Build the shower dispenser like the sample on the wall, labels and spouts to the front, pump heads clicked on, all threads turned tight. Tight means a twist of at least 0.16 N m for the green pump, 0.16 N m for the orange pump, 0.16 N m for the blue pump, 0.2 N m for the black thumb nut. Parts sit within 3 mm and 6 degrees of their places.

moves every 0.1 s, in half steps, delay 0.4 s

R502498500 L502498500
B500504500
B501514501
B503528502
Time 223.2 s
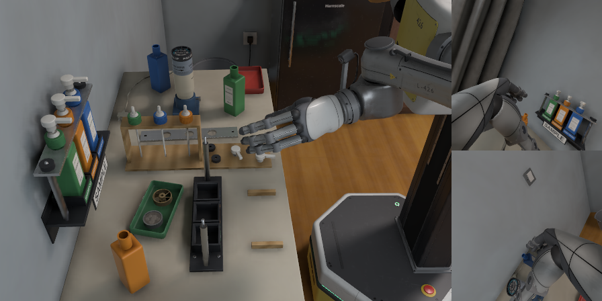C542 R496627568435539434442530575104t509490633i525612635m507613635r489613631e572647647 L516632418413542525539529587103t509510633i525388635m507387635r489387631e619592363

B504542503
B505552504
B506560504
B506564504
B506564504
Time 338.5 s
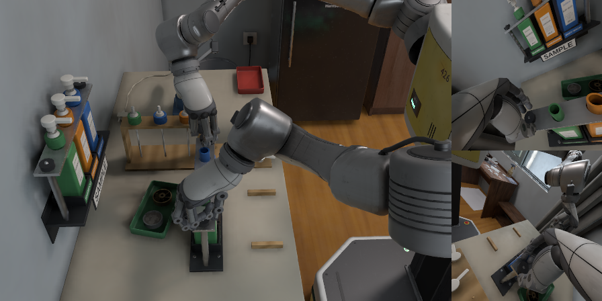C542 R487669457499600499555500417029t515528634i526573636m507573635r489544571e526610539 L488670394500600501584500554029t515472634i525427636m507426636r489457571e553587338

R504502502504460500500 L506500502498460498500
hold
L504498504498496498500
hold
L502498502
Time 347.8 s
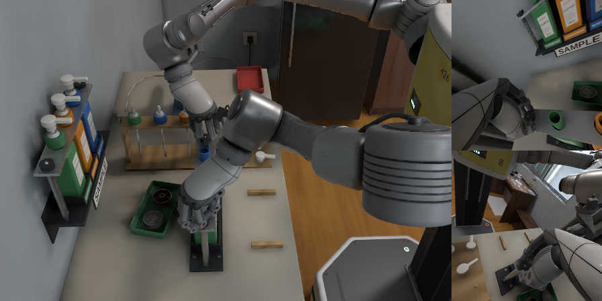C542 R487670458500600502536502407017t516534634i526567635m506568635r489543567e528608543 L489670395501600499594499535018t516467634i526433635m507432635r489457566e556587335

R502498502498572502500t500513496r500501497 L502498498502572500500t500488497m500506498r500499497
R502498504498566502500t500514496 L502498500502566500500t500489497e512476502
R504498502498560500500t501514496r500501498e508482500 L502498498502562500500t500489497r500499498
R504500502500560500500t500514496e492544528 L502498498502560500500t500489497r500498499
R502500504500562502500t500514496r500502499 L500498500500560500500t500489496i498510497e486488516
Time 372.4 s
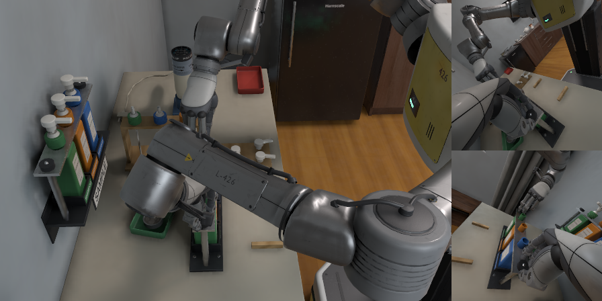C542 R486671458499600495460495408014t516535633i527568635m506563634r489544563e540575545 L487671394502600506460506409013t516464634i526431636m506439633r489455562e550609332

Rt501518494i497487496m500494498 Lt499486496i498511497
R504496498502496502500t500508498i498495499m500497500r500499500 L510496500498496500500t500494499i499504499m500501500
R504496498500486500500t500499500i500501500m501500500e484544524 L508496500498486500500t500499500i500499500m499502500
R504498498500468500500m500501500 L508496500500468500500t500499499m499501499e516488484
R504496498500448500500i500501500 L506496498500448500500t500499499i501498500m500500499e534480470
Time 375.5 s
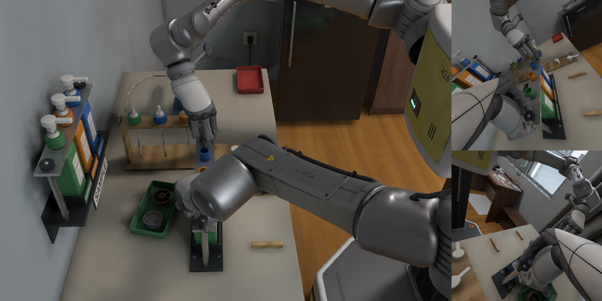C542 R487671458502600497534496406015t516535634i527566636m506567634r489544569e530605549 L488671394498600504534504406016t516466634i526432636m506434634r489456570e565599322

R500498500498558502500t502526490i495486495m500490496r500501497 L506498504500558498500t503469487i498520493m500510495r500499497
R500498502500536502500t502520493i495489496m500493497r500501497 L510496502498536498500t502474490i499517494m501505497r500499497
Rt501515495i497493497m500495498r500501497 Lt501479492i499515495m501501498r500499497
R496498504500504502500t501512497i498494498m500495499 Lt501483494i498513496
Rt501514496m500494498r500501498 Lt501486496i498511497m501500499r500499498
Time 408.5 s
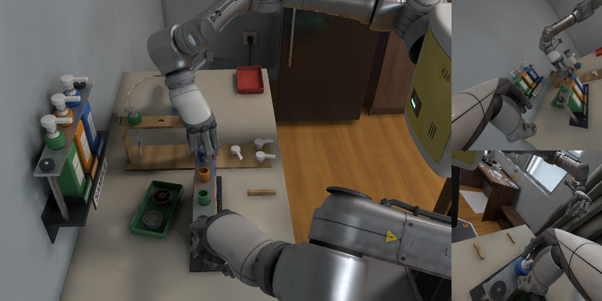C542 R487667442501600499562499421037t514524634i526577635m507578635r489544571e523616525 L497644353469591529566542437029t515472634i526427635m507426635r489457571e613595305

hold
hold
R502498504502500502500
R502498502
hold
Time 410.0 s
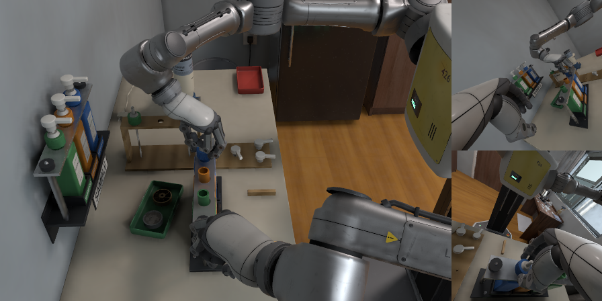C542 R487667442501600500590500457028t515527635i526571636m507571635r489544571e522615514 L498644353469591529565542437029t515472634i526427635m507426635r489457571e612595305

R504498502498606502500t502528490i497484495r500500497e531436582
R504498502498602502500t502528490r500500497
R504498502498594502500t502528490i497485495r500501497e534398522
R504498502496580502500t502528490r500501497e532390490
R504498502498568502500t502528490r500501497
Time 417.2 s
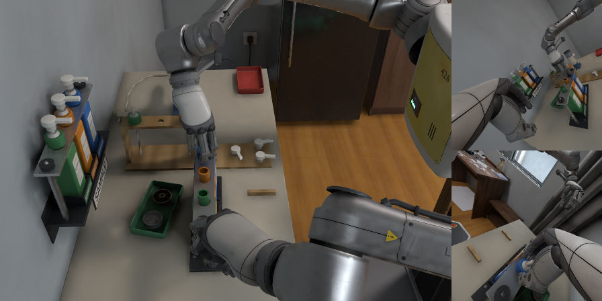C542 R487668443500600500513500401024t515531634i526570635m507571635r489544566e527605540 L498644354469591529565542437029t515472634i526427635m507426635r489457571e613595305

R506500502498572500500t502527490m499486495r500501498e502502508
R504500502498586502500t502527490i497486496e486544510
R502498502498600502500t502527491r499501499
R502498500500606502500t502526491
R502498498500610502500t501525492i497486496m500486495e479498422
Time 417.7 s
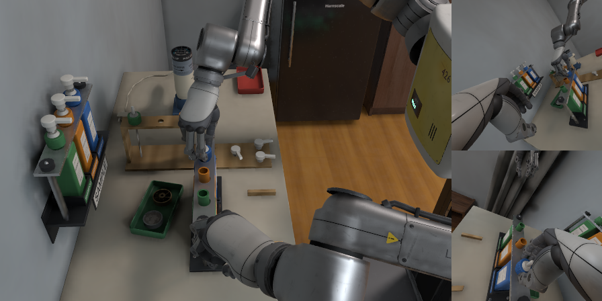C542 R488668443500600500440500420024t515531634i527570635m507571635r489545561e533588542 L498644353469591529565542437029t515472634i526427635m507426635r489457571e612595305

R502498498502612502500t501524492i497488496m500487495
R500498504502612502500t501523492i498491497e486486390
R500500508502612500500t501521493i498495498
R502498512502608500500t500519494m498484494e498490390
R504498512502590500500t500518494e503488402
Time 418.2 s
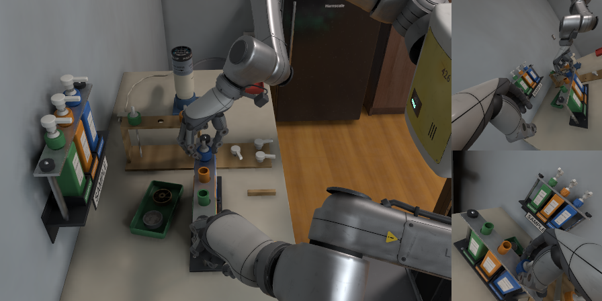C542 R488668441499600499400499492023t515531634i526566635m508573636r488546560e528592530 L498644353469591529566542438029t515472634i526427635m507426635r489457571e613595305

R506498510504564500500t500519494e505492428
R506498508502534498500t501522493
Rt501525492i498493498m499484493
Rt501525492
Rt501524492
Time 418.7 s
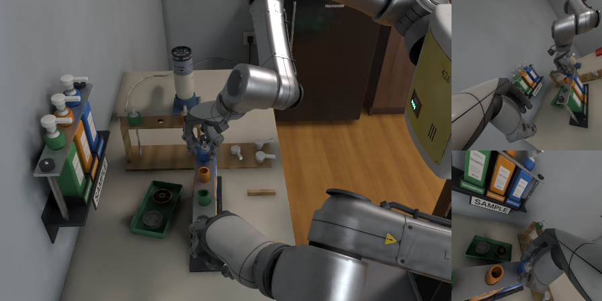C542 R487668441498600500426498567023t515530634i526567634m508573636r488546560e528589507 L497644353469591529565542437029t515472634i526427635m507426635r489457571e612595305

Rt501516495i499496499m498489496
R506498508t500504499i500499499m499497499
Rt500499500i500501500m500501500
hold
Rt500501500i499500500m500501500
Rt500501500i499500500m500501500
Rt500498500i500502500m500504500
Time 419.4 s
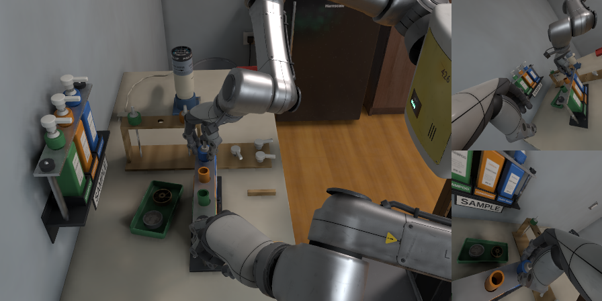C542 R487668442499600501429498570025t515529634i526567634m508574636r488546560e528589506 L497644353469591529565542437029t515472634i526427635m507426635r489457571e613595305

Rt499494500i500509500m500506500r500498504
Rt499493500i500511500m499504500r501497507
R502500502500500500500t499496500i499508501r501497507
Rt500499500i500502501r500500506
Rt500501500r500500504
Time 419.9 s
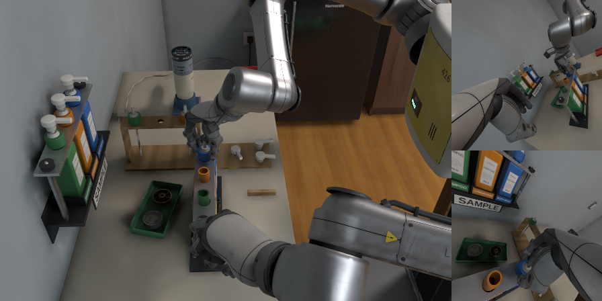C542 R487668442499600501429499571034t514525634i526573635m508578636r488546561e528589506 L498644354469591529565542437029t515472634i526427635m507426635r489457571e612595305

R502490502i500499500
R504470502r500500502
R502450502
R502438506500496500500
R500440512500486500500
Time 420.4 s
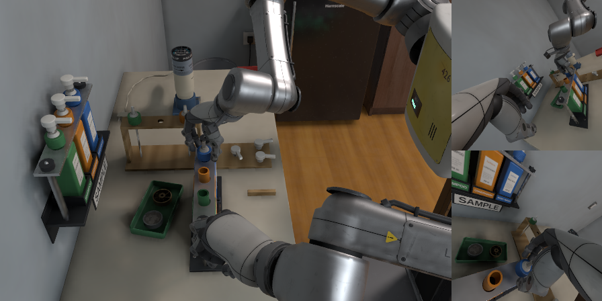C542 R487668442499600501429499571042t514522634i526580636m507580636r489543570e528589506 L498644354469591529565542437029t515472634i526427635m507426635r489457571e612595305

R496460522500470500500
R492480530500454500500e505490562
R490494536500442500500e505498576
R491496536498438500500e507504586
R492498536498438500500
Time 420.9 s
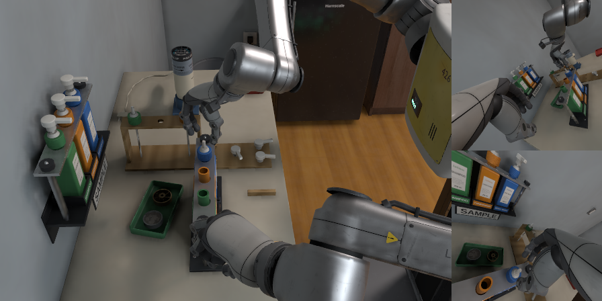C542 R486655445499600501420498560042t514522634i526579636m507580636r489543572e530582511 L498644353469591529565542437029t515472634i526427635m507426635r489457571e612595305

R492500536498438500500
R490502536500438500500
R490502536500438500500
R491502536498438500500e521520580
R491502538498438500500e523520574
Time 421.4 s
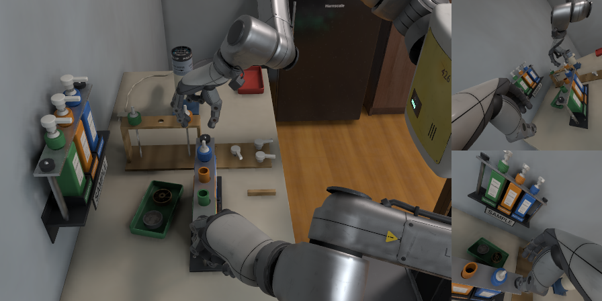C542 R484654452499600501401499514042t514522634i526579636m507580636r489543572e532583534 L498644354469591529565542437029t515472634i526427635m507426635r489457571e612595305

R489504538498438500500e523520566
R489504538498438500500e523514556
R490504536498440500500
R490504536498440500500
R490504536498438500500
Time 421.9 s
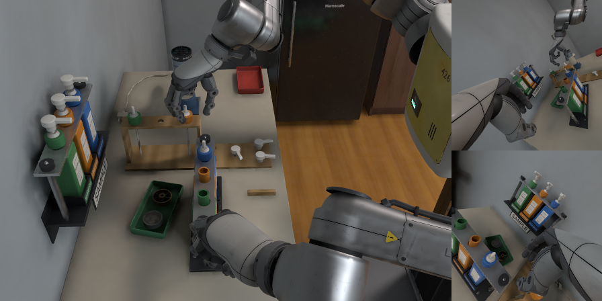C542 R481655461498600500409499459042t514522634i526579636m507580636r489543572e538588554 L498644354469591529565542437029t515472634i526427635m507426635r489457571e612595305

R487504538498438500500
R490504536500438500500
R492504534500438500500
R492504534500438498500
R492504536500442498500
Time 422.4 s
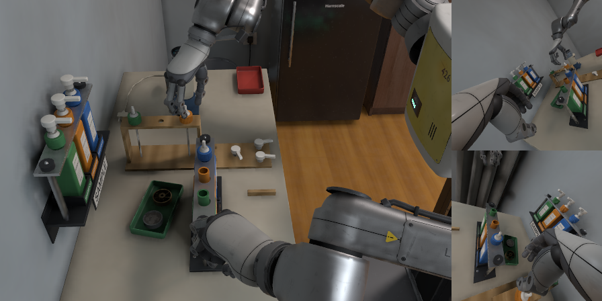C542 R477657470499600498443498418042t514522634i526579636m507580636r489543572e542590563 L498644354469591529565542437029t515472634i526427635m507426635r489457571e612595305

R491504536500454500500
R494506532500470500500
R498502518
hold
hold
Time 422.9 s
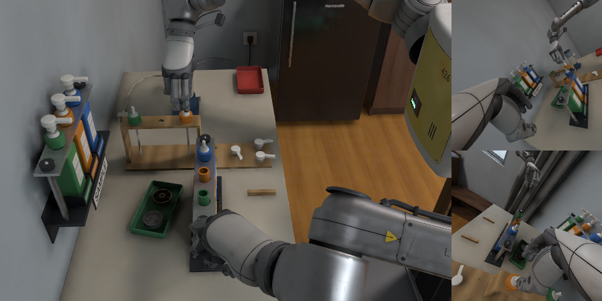C542 R474658479499600497490497401042t514522634i526579636m507580636r489543572e539602564 L497644354469591529566542437029t515472634i526427635m507426635r489457571e612595305

hold
R502528504
R504554504e492522496
R504566502
R502554502
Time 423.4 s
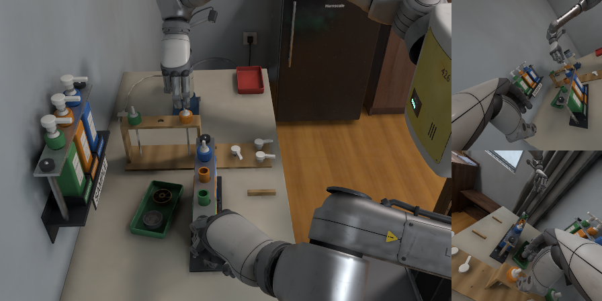C542 R474659481500600498496498400042t514522634i526579636m507580636r489543572e538604564 L498644354469591529565542437029t515472634i526427635m507426635r489457571e612595305

R502532502
hold
hold
R502498502
hold
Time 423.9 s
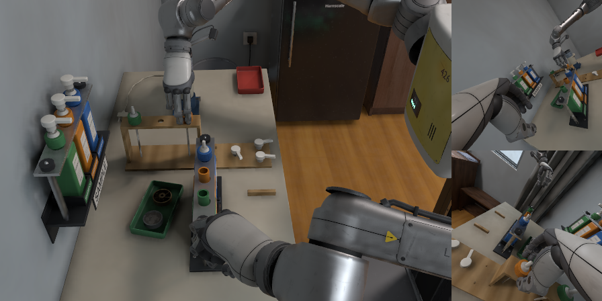C542 R474672481500600498496498400042t514522634i526579636m507580636r489543572e537609564 L497644354469591529566542437029t515472634i526427635m507426635r489457571e613595305

Rt501503500i500495500m500495500
Rt501507500i500494499m500494499
Rt502510500i500494499m500494499
Rt501504500i500495500m500494500
Rt500499500
Rt500504499i500499500m500499499r500500499
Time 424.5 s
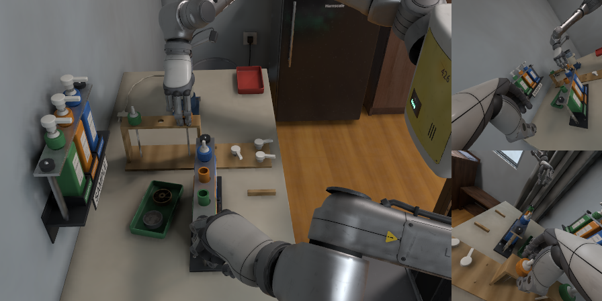C542 R474672481500600498496498400032t515526634i526574635m507575635r489543572e537609564 L498644354469591529565542437029t515472634i526427635m507426635r489457571e612595305

Rt501515496i499497498m500497497r500500497
Rt502519495i499496498m500495497
R502486502t501515496i499494498r500500497
R504462502t501514496i499492498m499492498r500500497
R504430502t501514496r500500497
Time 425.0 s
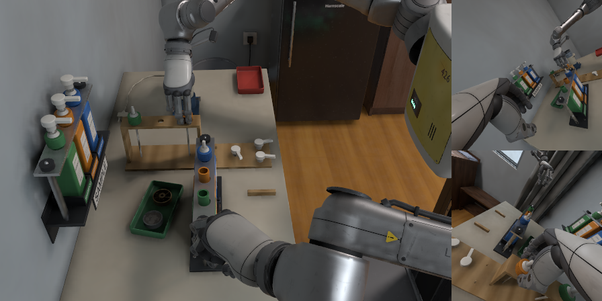C542 R474672481500600498496498400027t515529634i526573635m507573635r489543570e537609564 L498644354469591529565542437029t515472634i526427635m507426635r489457571e613595305

R504402502t501514496r500500497e502456490
R502388502t501515496i499492498r500501497e504446486
R502384500t501516496i499491498m500492497r500501497
R504400492500496500500t501517495r500501497
R508424476502490500500t501518495i499490498m500491497
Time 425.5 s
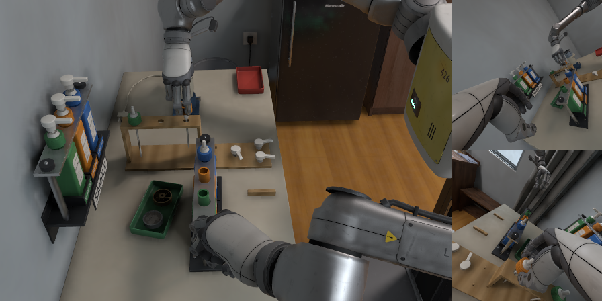C542 R474660481500600498496498400026t515531633i526573635m506573635r489544565e539604564 L498644354469591529565542437029t515472634i526427635m507426635r489457571e613595305

R513446456502482500500t501520494r500501498
R517458440500470500500t501520494i498490497m500490497e469488438
R519466430500462498500t501521494r500502499e465494424
R521466424500458500500t501520494e463496413
R521470424500458500500t501521493e467498410
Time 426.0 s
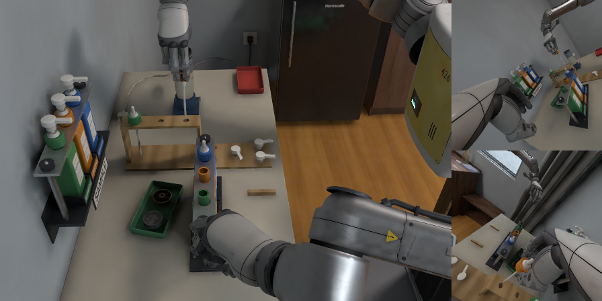C542 R475637476500600498502498400025t515531634i526572635m506572635r489545561e538594558 L498644354469591529565542437029t515472634i526427635m507426635r489457571e612595305

R523470424500460500500t501521493e471496406
R523474424500460500500t501521493e475496400
R523476422500460500500t501520494m500490496
R521480420500460500500t501520494i499489497
R521484420500460500500t500520494
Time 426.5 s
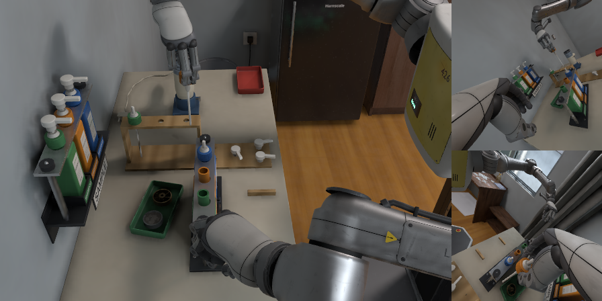C542 R480628457501600498537498407025t515531634i525572635m506572635r489547560e530592537 L497644354469591529566542437029t515472634i526427635m507426635r489457571e612595305

R521494422500460500500t500520494
R521506426500460500500t500520493
R519522442500466500500t500520493
R514536464500478500500t500520493e507516434
R510534484500490500500t500520494
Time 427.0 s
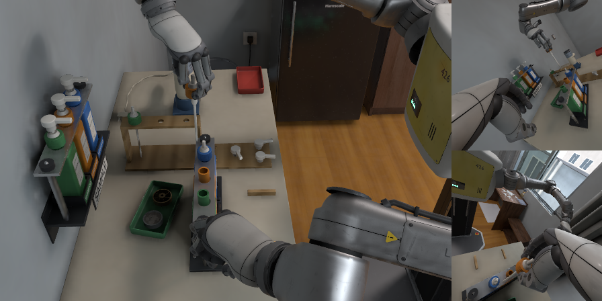C542 R485624436501600499568498427025t515531634i526572635m507572635r489547560e526592509 L498644353469591529566542437029t515472634i526427635m507426635r489457571e612595305

Rt500520494
R504502502t500520494
Rt500520494
Rt500520494
Rt500520494
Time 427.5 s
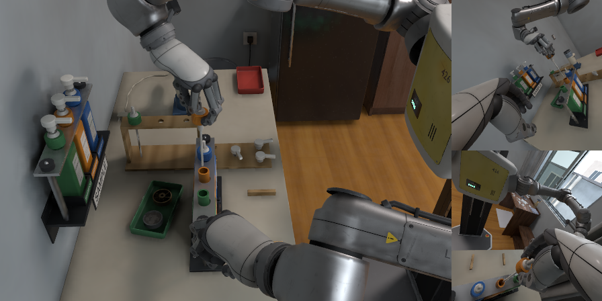C542 R487631426502600499580498440025t515531633i526572635m507572635r489547560e527595495 L497644354469591529565542437029t515472634i526427635m507426635r489457571e612595305

Rt500521494
R502500506498500500500t500521494
R502504506t500521494
R504522506t500520494
R504542504t500520493
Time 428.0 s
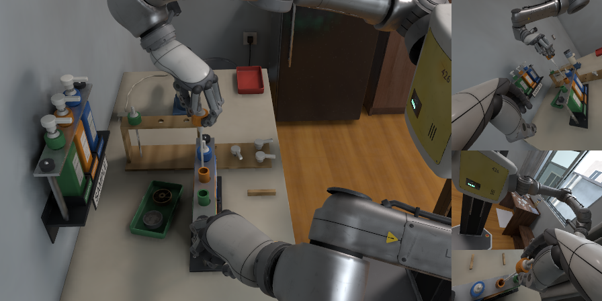C542 R487631426502600499580498440025t515531634i526572635m507572635r489547560e527595495 L498644353469591529566542437029t515472634i526427635m507426635r489457571e613595305

R504570502t500520493
R504592502t500520494e486552512
R504602504t500520494e486556512
R502598504t500520494e488556506
R504578502t500520494e492546502
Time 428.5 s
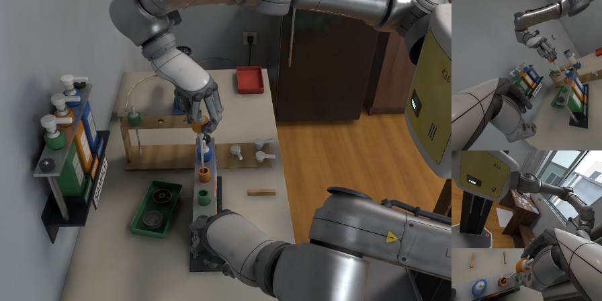C542 R487640426502600499580497440025t515531634i526572635m507572635r489547560e525601498 L498644354469591529565542437029t515472634i526427635m507426635r489457571e612595305

R504554502t500520494e496534498
R504526504t500520494e496518494
R504508502t500520494
Rt500520494
Rt500520494
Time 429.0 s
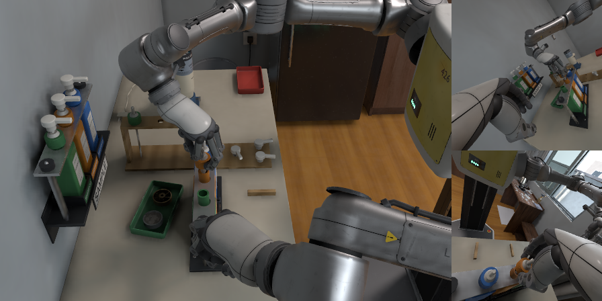C542 R487662426502600499580497440025t515531634i526572635m507572635r489547560e523612502 L497644354469591529565542437029t515472634i526427635m507426635r489457571e613595305

Rt500520494
Rt500520494
R502498504500500498500t500520494
R502500502t500520494
R502508502500500498500t499520494
R502518502t499520494
R504520502t499520494
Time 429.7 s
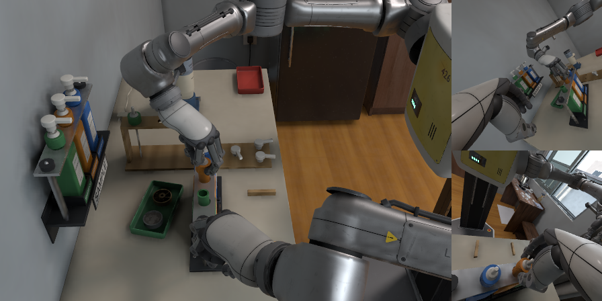C542 R487663427503600499580497440025t515531634i526572635m507572635r489547560e523613502 L498644354469591529565542437029t515472634i526427635m507426635r489457571e612595305

Rt499520494
Rt499520494
Rt499520494
Rt499520494
R502498504500508500500t500526491i498487496m500488495
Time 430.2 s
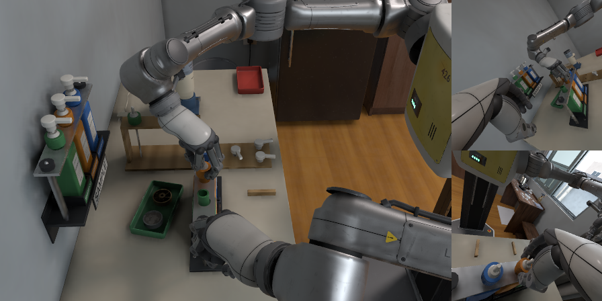C542 R487667426504600499580496440025t515531634i526572635m507572635r489547560e523616502 L497644354469591529565542437029t515472634i526427635m507426635r489457571e612595305

R502498504500522500500t500528490i498486496m500487495
R504498504500548500500t501529490i498485496m499486495e497492562
R504498506500576502500t501529490
R504498506498596502500t501529490e506464612
R506498506498604500500t501529489i497485495
R506498504498598500500t500529490e523418568
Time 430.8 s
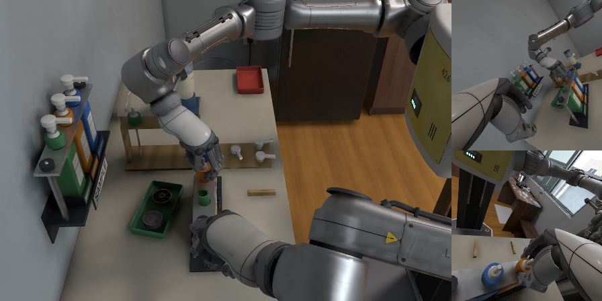C542 R487667426504600499573496432024t515531634i526571635m507572635r489547560e522615508 L498644353469591529565542437029t515472634i526427635m507426635r489457571e612595305

R506498502498584502500t500528490m500486494
R504498502498576502500t500528490e532388498
R504498502498568502500t500528489e539376465
R506498504498560500500t500529489e531410464
R506500504498554500500t500529489e506484496
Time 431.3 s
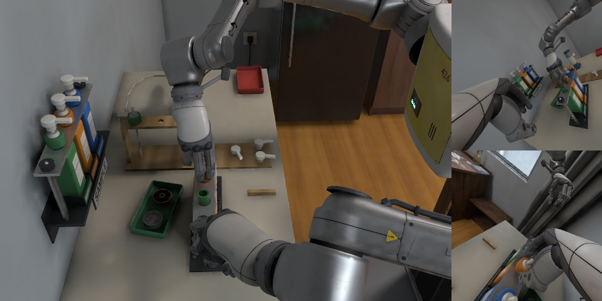C542 R487667427501600498499498400024t515531634i526572635m506571635r489547560e526597529 L498644354469591529565542437029t515472634i526427635m507426635r489457571e613595305

R504500502498552500500t500529489e486542524
R502500504500568502500t500529489e478558516
R504498502500588502500t500529490
R504498500500600502500t500528490i497484495e487516448
R502498498500604502500t500528490
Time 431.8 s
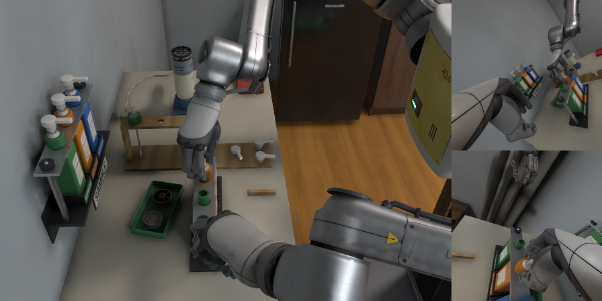C542 R488667427499600497447497415024t515531634i526571635m507571635r489547560e531584527 L498644353469591529565542437029t515472634i526427635m507426635r489457571e612595305

R502498498500604500500t500528490e499488398
R502498500502604500500t500528490i498484495
R502498500502604500500t500528490
R504498498502604500500t500528490e512504382
R504498500504592500500t500529490m500486495
